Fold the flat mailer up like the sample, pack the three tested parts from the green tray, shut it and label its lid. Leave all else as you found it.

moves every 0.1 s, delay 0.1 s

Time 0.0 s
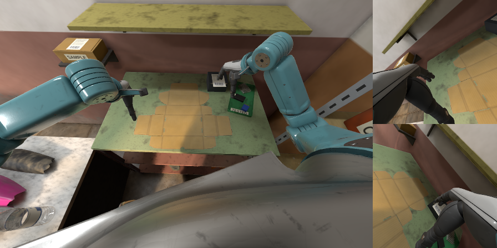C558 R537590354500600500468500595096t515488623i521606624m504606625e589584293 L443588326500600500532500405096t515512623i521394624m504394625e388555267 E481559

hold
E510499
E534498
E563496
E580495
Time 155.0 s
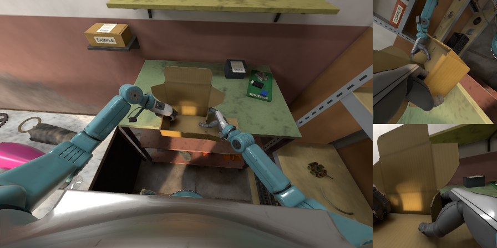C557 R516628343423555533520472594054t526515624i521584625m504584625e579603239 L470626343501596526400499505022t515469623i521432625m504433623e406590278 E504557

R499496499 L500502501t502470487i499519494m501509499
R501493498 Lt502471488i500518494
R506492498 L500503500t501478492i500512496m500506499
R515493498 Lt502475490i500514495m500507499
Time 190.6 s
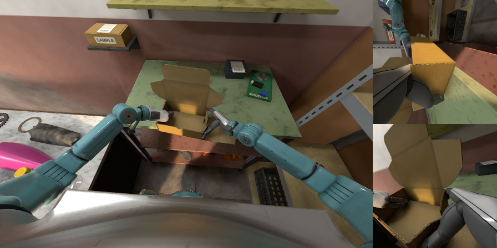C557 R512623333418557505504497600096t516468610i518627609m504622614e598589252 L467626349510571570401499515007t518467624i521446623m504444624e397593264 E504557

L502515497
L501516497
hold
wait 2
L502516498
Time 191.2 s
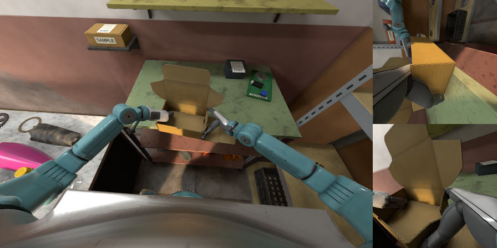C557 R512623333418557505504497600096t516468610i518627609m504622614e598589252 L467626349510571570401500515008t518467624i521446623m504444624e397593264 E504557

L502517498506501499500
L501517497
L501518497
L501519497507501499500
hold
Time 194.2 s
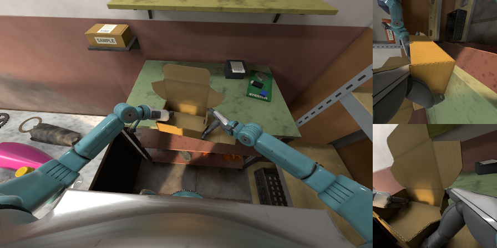C557 R512623333417556505504498600096t516468610i518627609m504622614e598589253 L467627350510571570401499515009t519466624i521442624m504443624e398593266 E504557

R498501502 L503512502505501499500
Ri502500500 L502506502503501499500
R498501501 L501502502503502498500
R497501500 L501498501503504497500
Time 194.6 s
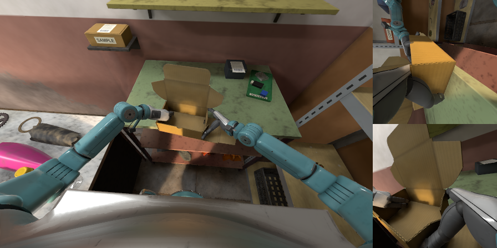C557 R512623333417556505504498600096t516468610i518627609m504622614e598589252 L467627350509573568401498515007t518465624i521444623m504443624e398593266 E504557

R497501499 L500497500504508496500
R498501499501500500500i501499501 L499498501504511494500
Rt501502502 L499502501503509495500
Rt499502501i501498502 L499506500502506496500
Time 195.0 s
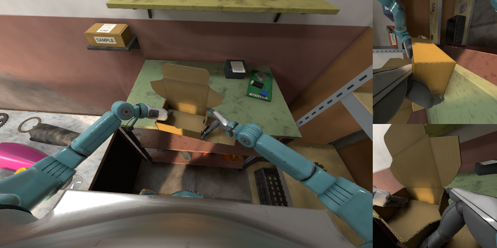C557 R511622332417556505504497600096t517470611i520627609m504622614e598590251 L467625350518570569403502524008t517467624i521445623m504443624e396591266 E504557

Rm501500501 L499510500t499487496i500502500m500502500
Rt498502501i501498501m501499501 L499513500
R500501501 L500501501500500500500
hold
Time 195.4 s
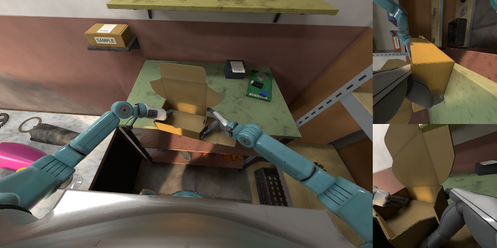C557 R511622332417556505504497600096t517470611i521625610m504622615e597590251 L467626351522570568404504527007t517466624i521445623m504444624e396591267 E504557

R499500501 Lt499487496i500503499m500502499
hold
L500501500
hold
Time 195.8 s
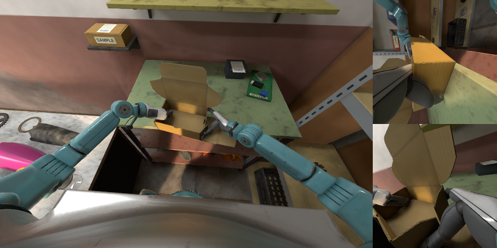C557 R511622332417556505504497600096t515470612i521624610m504621615e598590251 L467625350521570568404504526006t517466624i521445623m504445624e396590267 E504557

R500501501 L500502499
Rt500502501 L501504499502502498500
R500502502500501501500 L501506498502503498500
R500503503 L501507497503504498500
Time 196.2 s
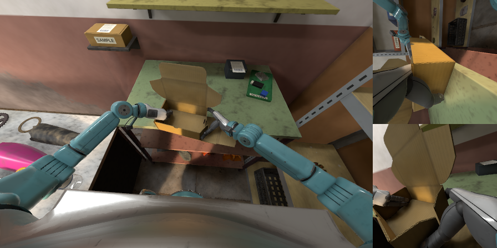C557 R511622332417556505504497600096t516470611i521624610m504621615e598590251 L467625350523569568404505527006t517466624i521446623m504445624e396591267 E504557

L501510498m500501500
L501514498i500501500
R500501502500500500500 L501515498
L500516498
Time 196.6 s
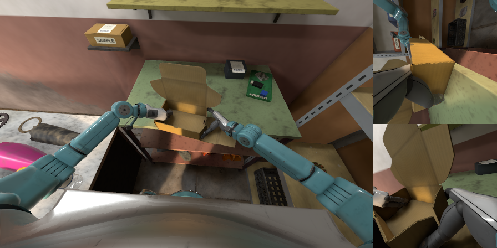C557 R511623333417555506505497600096t516470611i521624610m504621615e597590251 L468626351523569568404504528006t517467624i521446623m504445624e396591268 E504557

L500515498503503497500
hold
hold
hold
L500515497
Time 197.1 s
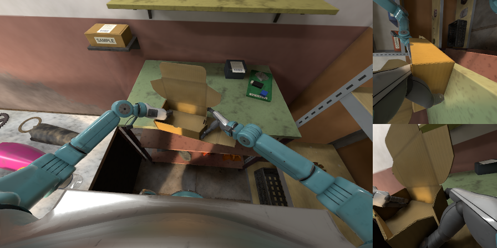C557 R511623333417555506505497600096t517470611i521624610m504621615e597590251 L467626351523571567404505528006t517466624i521446623m504445624e396590268 E504557

L500516497
L500517497
L500518497
L500519497
hold
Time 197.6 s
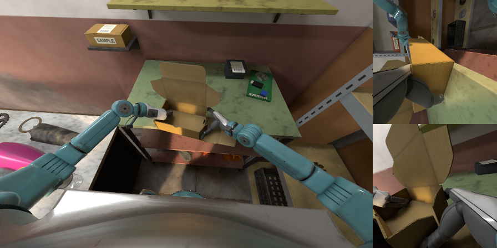C557 R511623333417555506505497600096t517470612i521624610m504621615e597590252 L467626351523570567404503529006t518466624i521446623m504445624e396590269 E504557

L501520496
hold
hold
hold
hold
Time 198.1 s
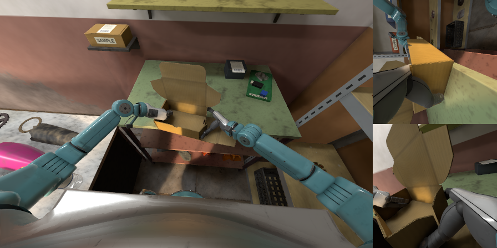C557 R511623333417555506505497600096t517470612i521624610m504621615e597590252 L467626351522571567405502530006t518466624i521446623m504445624e396590269 E504557

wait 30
R500502502 L500519496
R501501501
R505501500 L501518497504500496500
R510501499 L502517497505501497500
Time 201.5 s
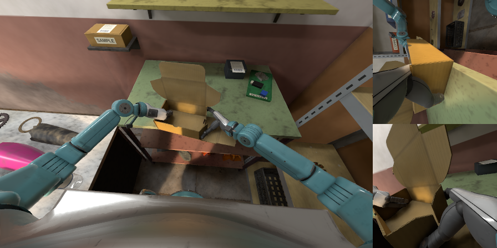C557 R512623333417555506505497600096t516471612i521624610m504621615e598590251 L467626351522571567404502529006t518466624i520445623m504445624e396590269 E504557

R514500497t499501501i500500501 L502515497506501498500
R516499495t500501501i500499501 L502514498507502500500
R518500493t500500501i500499502m500497503 L502512498508502501500
R519500493t500504504i500493506m500491507 L502511499508502500500
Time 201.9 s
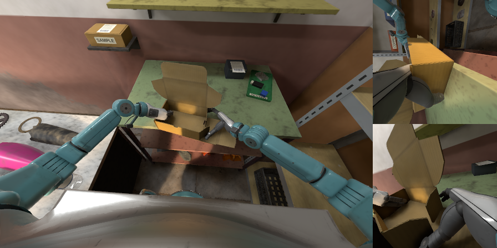C557 R518622330417555506505497600096t516473613i521624611m504621615e604585248 L468627351520572567404500529005t518465624i521445623m504445624e397590270 E504557

R519500493t500508505i500490508m500489508 L501510500507501500500
R517500493t500508505i500488508m500495503 L501510500507501501500
R511500496t500507504i500494504m500496502
R505501498t500505503i501495503
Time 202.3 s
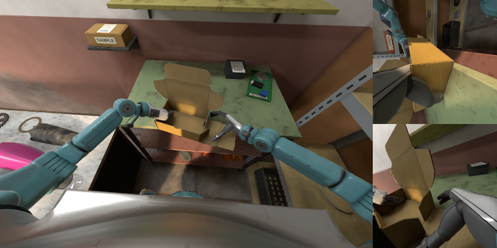C557 R525622327417555506505497600096t515479618i521615619m504611623e609581246 L468626351518571568405496529005t518465624i521445624m504444624e397590270 E504557

Rt500501501i500499501m500499501 L500510501
R500501501t500500499i500493503m500496501
Rt500501500i500498501m500499500
Rt500505502i500498501
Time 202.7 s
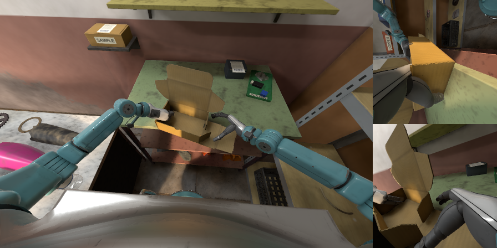C557 R527622327417555506505497600096t515483620i521608622m505609623e610580246 L468626351518570569405495530005t518465624i521445624m504444625e397590270 E504557

Rt500510503i500497501m500499500 L499510501
Rt500513503i500493502m500497501
R500501502t500497499i500501499m500501500
R500502502i500504499
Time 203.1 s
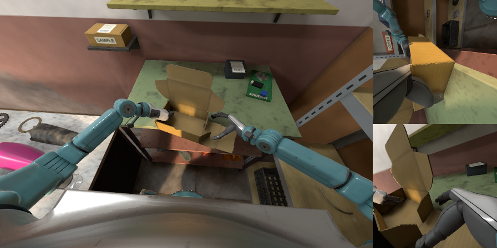C557 R527622327417555506505497600096t516494623i521604624m505607624e610580246 L468626351518570569405495530005t518465624i521445624m504444625e397590270 E504557

R500502502
hold
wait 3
Rt500501501i500499501m500500501
Rt500502501i500498501m500499501
